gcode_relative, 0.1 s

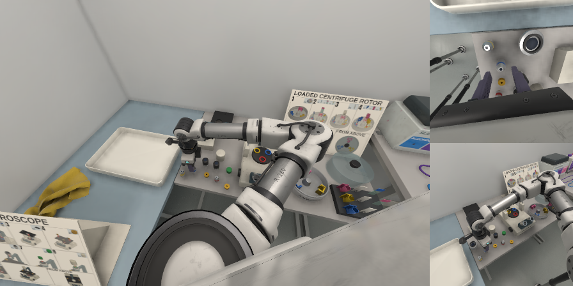R 618 -33 859, 0 1 -100, 93 -36 0, 44. Base. Head -17 50. Camera 243 -23 1448, 61 -19 -77, -30 -95 0

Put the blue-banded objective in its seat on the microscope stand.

G91 G1 X-0.2 Y-0.2 Z-9.1
